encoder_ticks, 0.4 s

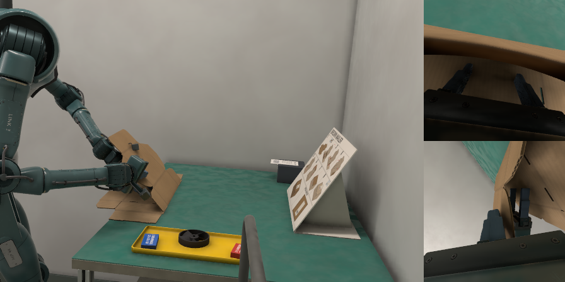R joints -15 11 -9 103 82 -37 36, 419 -82 867, 66 72 -22, -44 14 -89, 0. L joints 50 29 -103 90 -12 -34 84, 468 20 778, 62 -47 -63, -60 -80 0, 80. Torso joints 473. Base. Camera -43 -1393 1251, 47 86 -19, 88 -46 6
1876,2173,1950,3225,2980,1622,2453,0,2615,2379,874,3070,1914,1666,3007,80,473,0,0,2048

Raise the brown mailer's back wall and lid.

2015,2198,2015,3074,3137,1527,2367,0,2615,2373,865,3057,1929,1670,3004,80,472,0,0,2048
